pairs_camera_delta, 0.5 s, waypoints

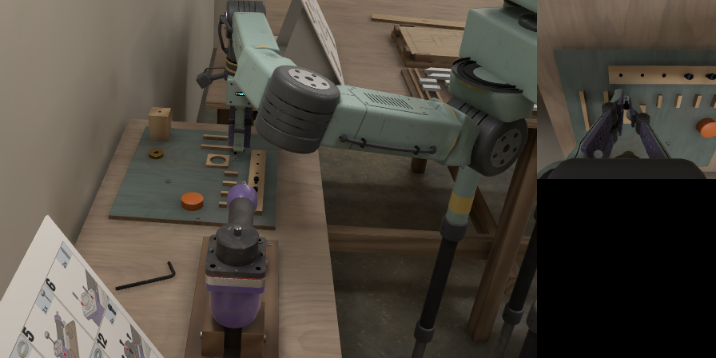R -58 -75 1291, -7 85 52, -3 52 -85, 9. Camera 666, 6 -85 -52

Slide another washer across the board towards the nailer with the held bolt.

position x=+0 y=+8 z=+7 rotation rx=+0.0 ry=-0.4 rz=-0.3 grip=-9
